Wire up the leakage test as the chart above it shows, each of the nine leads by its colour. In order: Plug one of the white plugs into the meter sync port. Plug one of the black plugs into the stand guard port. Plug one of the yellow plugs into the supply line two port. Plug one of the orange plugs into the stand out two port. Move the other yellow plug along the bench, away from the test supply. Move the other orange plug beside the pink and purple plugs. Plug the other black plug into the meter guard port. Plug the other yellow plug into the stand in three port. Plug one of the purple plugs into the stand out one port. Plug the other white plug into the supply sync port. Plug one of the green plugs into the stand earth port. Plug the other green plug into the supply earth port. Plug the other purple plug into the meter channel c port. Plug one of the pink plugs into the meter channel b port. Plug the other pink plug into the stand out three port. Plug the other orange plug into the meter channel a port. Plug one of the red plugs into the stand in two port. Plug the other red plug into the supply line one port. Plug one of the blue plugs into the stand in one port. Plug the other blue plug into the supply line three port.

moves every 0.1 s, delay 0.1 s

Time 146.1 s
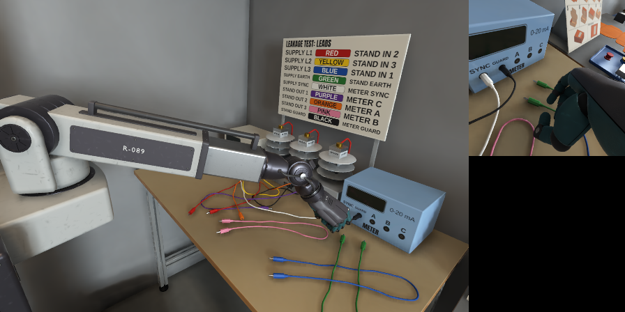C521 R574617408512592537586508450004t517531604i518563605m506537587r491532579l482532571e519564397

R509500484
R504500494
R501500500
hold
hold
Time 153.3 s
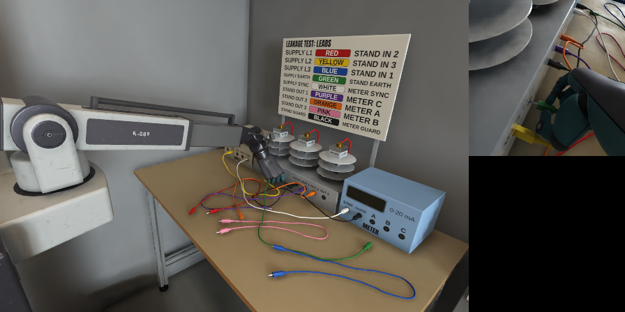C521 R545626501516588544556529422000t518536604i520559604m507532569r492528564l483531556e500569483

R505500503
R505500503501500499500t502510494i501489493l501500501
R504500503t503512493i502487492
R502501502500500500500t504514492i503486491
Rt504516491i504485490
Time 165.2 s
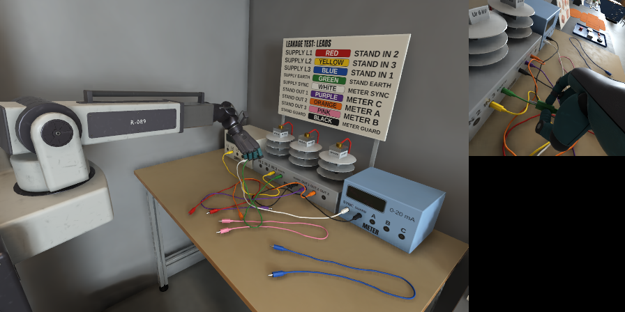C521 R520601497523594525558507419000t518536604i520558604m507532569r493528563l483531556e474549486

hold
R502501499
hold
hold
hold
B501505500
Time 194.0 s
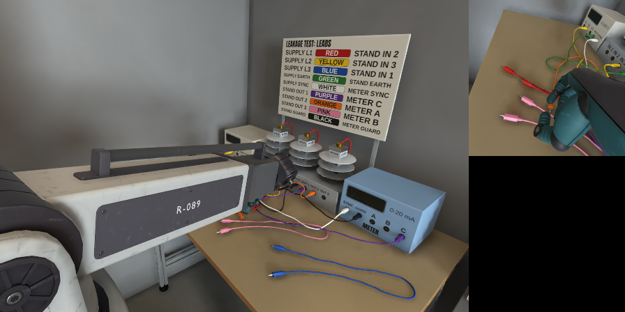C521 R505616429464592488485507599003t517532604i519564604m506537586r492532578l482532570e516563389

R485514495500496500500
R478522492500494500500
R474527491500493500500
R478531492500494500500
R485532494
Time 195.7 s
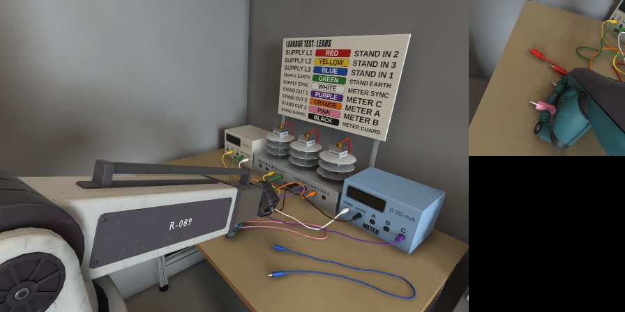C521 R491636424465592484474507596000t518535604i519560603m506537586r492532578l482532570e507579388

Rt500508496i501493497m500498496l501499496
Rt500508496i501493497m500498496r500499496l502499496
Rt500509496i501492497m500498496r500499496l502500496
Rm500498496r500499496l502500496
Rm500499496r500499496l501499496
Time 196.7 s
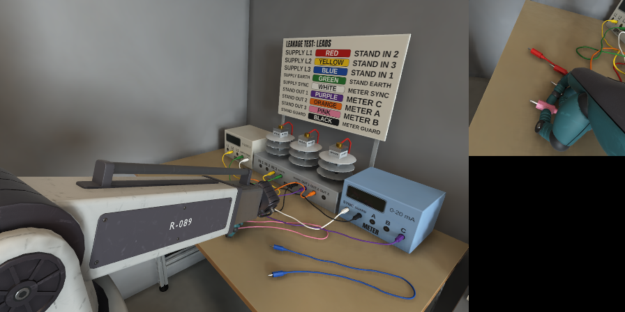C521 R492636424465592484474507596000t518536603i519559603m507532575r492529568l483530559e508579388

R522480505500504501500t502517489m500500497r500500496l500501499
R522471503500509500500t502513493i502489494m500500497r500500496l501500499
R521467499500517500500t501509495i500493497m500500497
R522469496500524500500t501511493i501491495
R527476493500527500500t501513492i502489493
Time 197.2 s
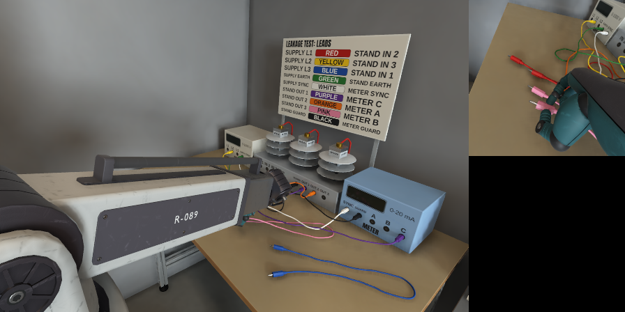C521 R503623426462592491493507599000t518536604i519559604m507532570r492528564l483531556e512567383

R533484491500528499500t502515491i503487492l500500501
R537493490500529499500t502517489i503485490
R538498490500529499500t503518488i503484489m500500501
R539500489500529499500t503519487i504484488
R538501489500529499500
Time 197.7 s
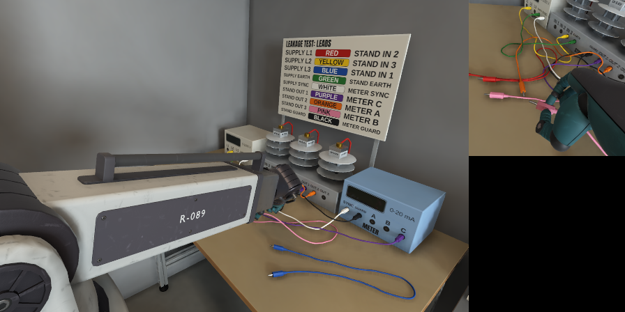C521 R521617422464593511544507589000t518536604i519558603m507532570r492528564l483531556e514563372

R538501490500529499500
R538502490499529499500
R538502490499528499500
R538502490499529499500
R538502490499529499500
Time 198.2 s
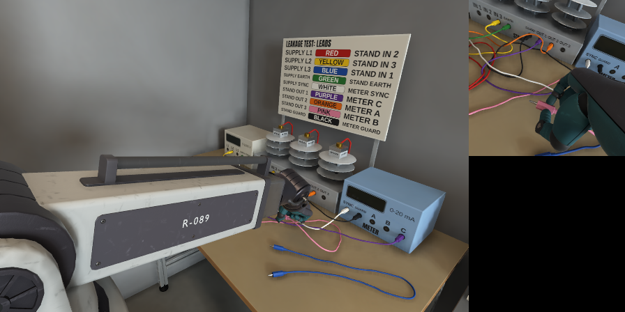C521 R539618418473593526581507559000t518536604i519558603m507532570r492528564l483531556e516563369

R538502491499529499500
R538501491499529499500
R538501491499529499500
R538502491499529500500
R538502491499529500500
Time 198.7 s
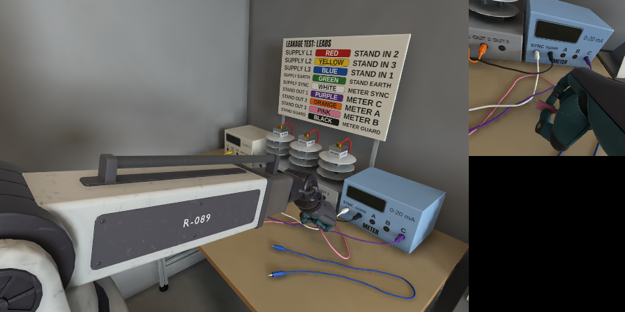C521 R562618412491593535600508504000t518536604i519558603m507532570r492528564l483531556e523564374

R538502491498529499500
R538502491498529499500
R538502491499529500500
R539502492499530500500
R539503493498529500500
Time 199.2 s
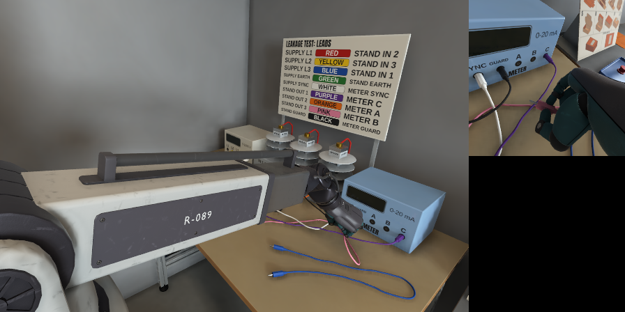C521 R583619407510593534588508452000t518536604i519558603m507532570r492528564l483531556e536565385

R539505493498528500500
R538509496499524500500
R535513500499518500500
R527515504499511500500
R518515506
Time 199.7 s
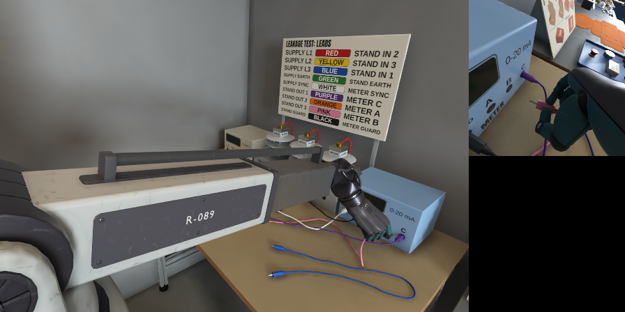C521 R603623405523594526560507420000t518536604i519558603m507532570r492528564l483531556e555570397

R509510504t502518488i503486491
R503504502500500500500t502513492i502490495m500500499l501500500
Rt501510494i501494497
hold
Ri501493496
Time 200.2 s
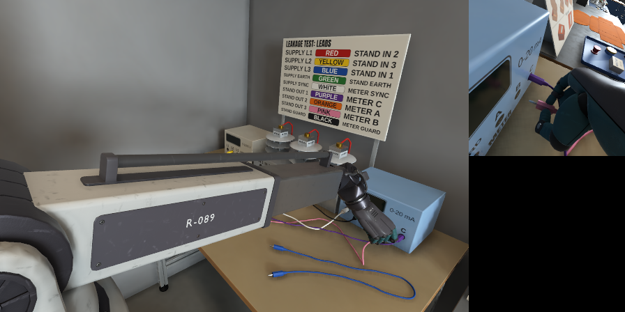C521 R606626407523594525558507419000t518536604i519559604m507532569r492528564l483531556e557572399

Rt501509495i502492496l500500501
R502500500501500499500
R503500501502501498500
R504500502502501497500
R504500503502501497500
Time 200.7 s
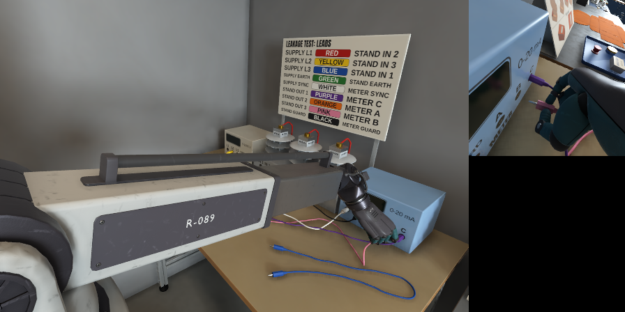C521 R607626407525593526558507419000t518536604i520559604m507532569r492528563l483531556e557572398

R504501503502501497500
R504501503502501498500
R504501503
R504500503
R505500503500500499500
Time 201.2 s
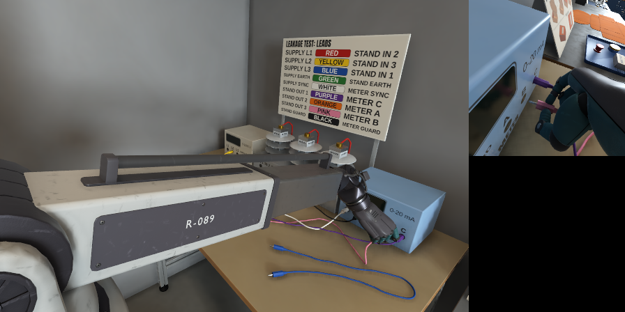C521 R609626409529591529557508418000t518536604i520559604m507532569r492528563l483531556e558573399

R505500503
R505500503
R505500503
R505500503
R505500503t502510494i501491494m500500501
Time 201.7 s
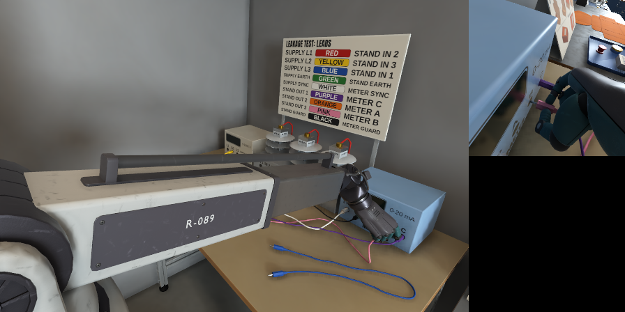C521 R611626410530591529557507418000t518536604i520559604m507532569r492528563l483531556e560574401

R504500503t502512493i501489493
R503500503t503514492i502487492
Rt502516491i502486491
Rt503517489i504485490
Rt503519488i504483489
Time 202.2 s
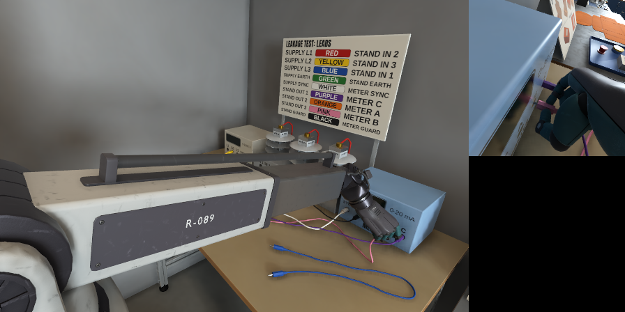C521 R612626411530591529557507418000t518537604i519559603m507532570r492528563l483531556e561574402

R503500502500501500500t503521486i504482487
R505501503500502500500t504522485i505482486
R506501505500503500500
R506501506500503501500
R507501507500503501500
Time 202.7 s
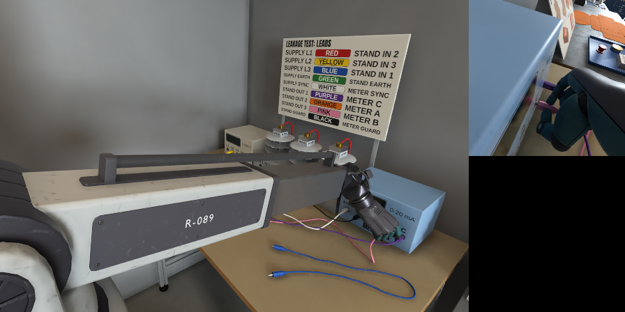C521 R613626412531591528554507416000t516537604i519558602m507532570r492528563l483531556e562574404

R508501507500503500500
R507501506500503500500
Rt504521485i504482487
R504501504499499500500
R501501501499496500500
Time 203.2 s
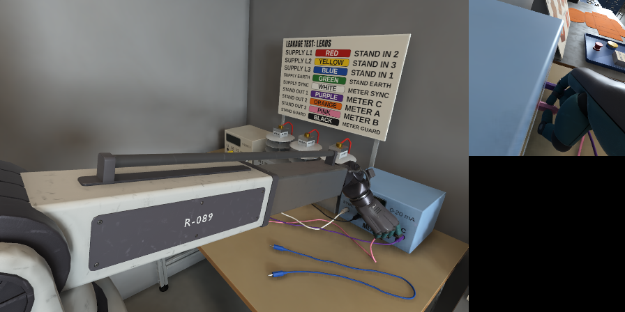C521 R614626413532591527550507414000t515537604i519558602m507532570r492528563l483531556e563574406

R499501499500495501500
R499501498500495501500
R499500498t504520486i503483489
hold
R499500499t504522484i504482487
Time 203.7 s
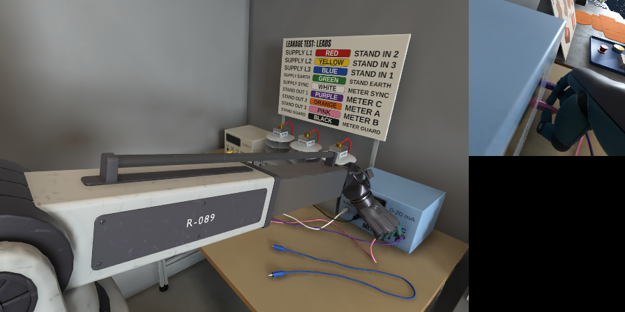C521 R614626412530591528556507417000t517537604i520558603m507532570r492528563l483531556e562574403

hold
hold
R500500500t502512493i502490494
R500500500500501500500t500501500i501500500r500500499
R500500500t500499500i500501500r500500499
Rr499500500
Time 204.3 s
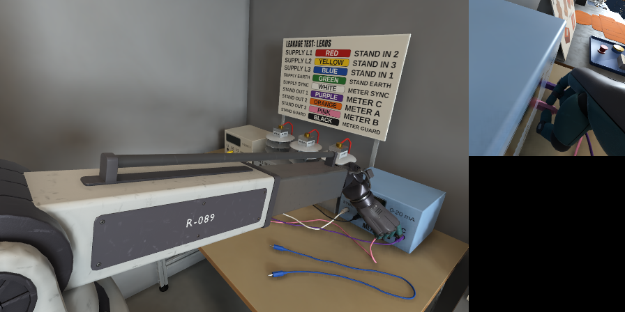C521 R613626412530591528555507417000t517536605i519559603m507532570r492528563l483531556e562574403

Rt500499500i500500499r499500500
R500499500t500499500i500501500r500500499
R497489498t500496500i500503501r501500500
R494479495500499500500t500496499
R487476490500496500500t500498499m500500504r500500503l500500502
R480480486500493500500i499501500m500502509r499501506l500500505
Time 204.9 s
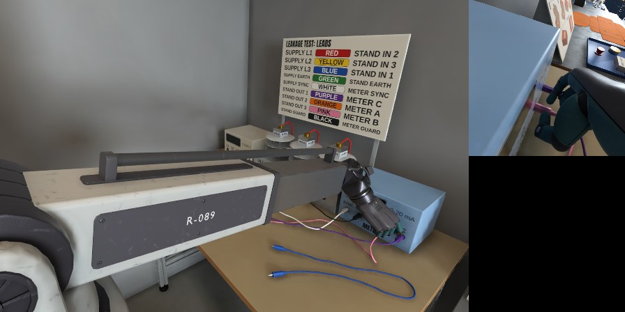C521 R611620411530591528556507418001t517531605i519563604m507532570r493528564l483531556e559567400

R475487486500485500500t501501500m500502511l500501510
R472494488500476500500m500503510r499502509l500501506
R470499490499470500500i500500501m499502507
R469500492499467500500m499501503r499502504l500501502
R468500494500466500500m500501503r500501503l500501506
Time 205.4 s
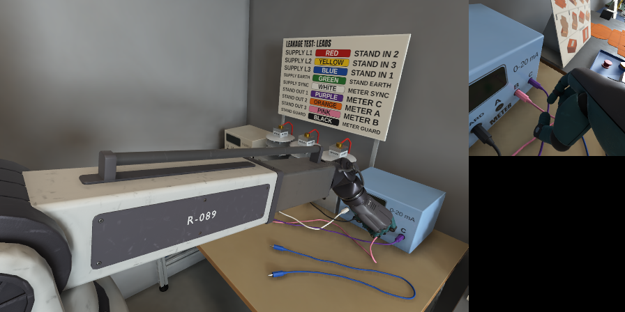C521 R596616405517592537584507446002t517532604i518564605m506535584r492530575l482531564e543564381

R468500495500466501500
R469500495500466501500m500501502
R470500495500465500500
R470500494500466500500
R469501495500466500500
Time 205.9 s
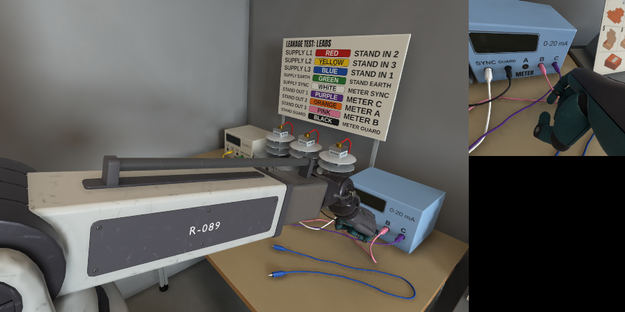C521 R578616402491592538600507506003t518532604i518564605m506536586r492531578l482532570e535563362

R469501496500465501500
R469501496499465501500
R469501497500465501500
R469501497500465501500
R469500497500465501500
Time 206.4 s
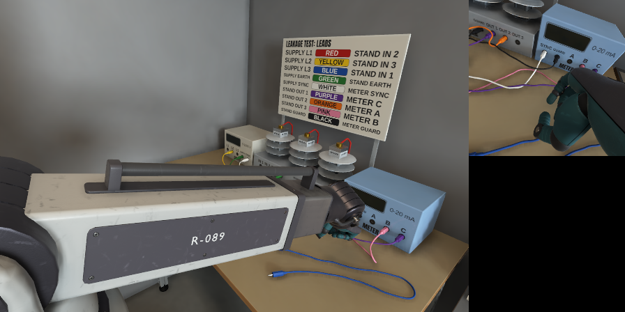C521 R560616399471592525576507564003t518532604i518564605m506536586r492531578l482532570e535562353

R468500497500465501500
R468501497500466501500
R469501497500469501500
R472501497499477501500
R476500498499485501500
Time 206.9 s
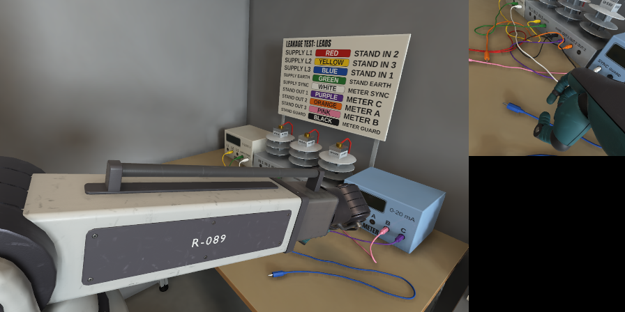C521 R542616396463593504528506596003t518532604i518564605m506536586r492531578l482532570e536562354

R486500499
hold
R500501500
hold
hold
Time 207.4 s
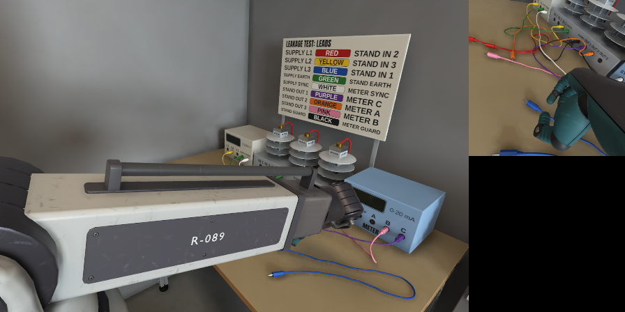C521 R537616395462593500519507598003t518532604i518564605m506536586r492531578l482532570e534562354

hold
B500503500
B502512500
B506526500
R499500503500499500500 B508539501
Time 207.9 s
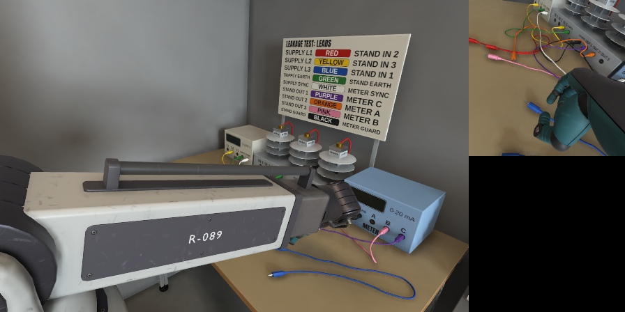C521 R534616399462592501519507598003t518532604i518564605m506536586r492531578l482532570e531562359

B510549501
R500500501 B511556501
B512559500
B512559500
B512555501
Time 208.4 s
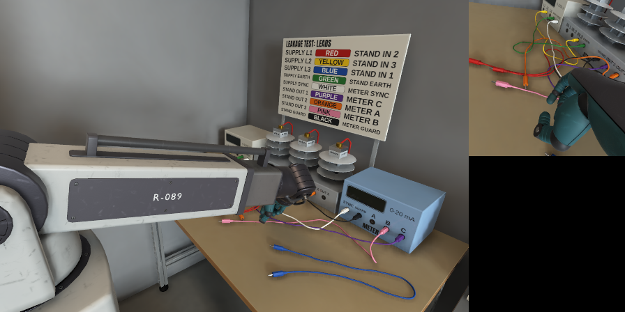C521 R516616424462593500518507598003t518532604i518564605m506536586r492531578l482532570e513562383

B510547501
B508537500
B505525500
hold
hold
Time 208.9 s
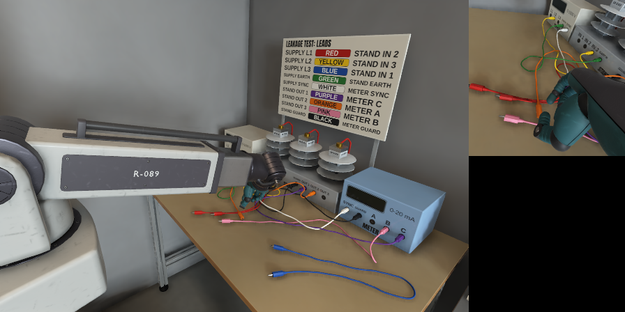C521 R505616439462593500518507598003t518532604i518564605m506536586r492531578l482532570e503562397

hold
hold
hold
hold
hold
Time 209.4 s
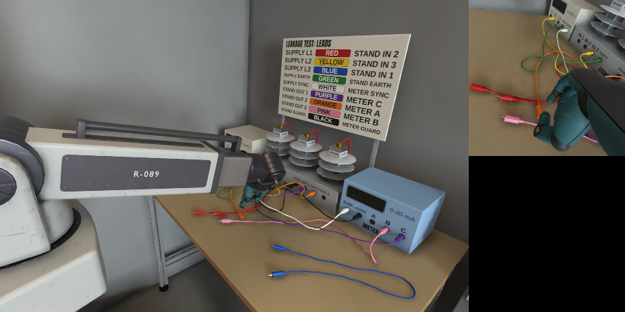C521 R506616438462593500518507598003t518532604i518564605m506536586r492531578l482532570e503562397

R493507499500503500500
R485514499500507500500
R477521499500512500500
R474527498500514500500
R478531499500511500500
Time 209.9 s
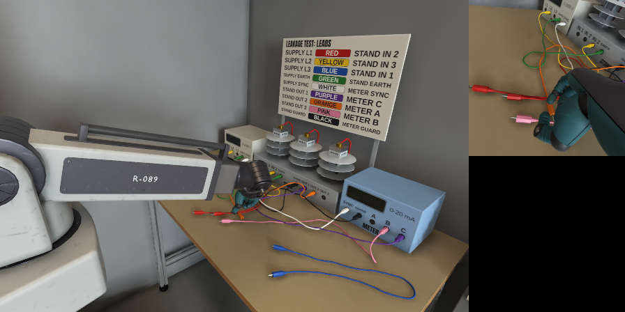C521 R497625438462593506532507594003t518532604i518564605m506536586r492531578l482532570e491569394

R485531499500506500500
R493527500500503500500
R498519500
R501510500
hold
